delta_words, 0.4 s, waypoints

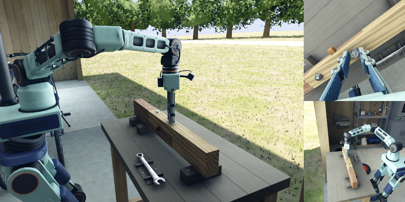R 65 334 883, 0 100 0, 4 0 -100, 26. Base. Camera 492, -1 29 96, 100 4 0

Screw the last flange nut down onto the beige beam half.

R down 1 close 26 B500500500
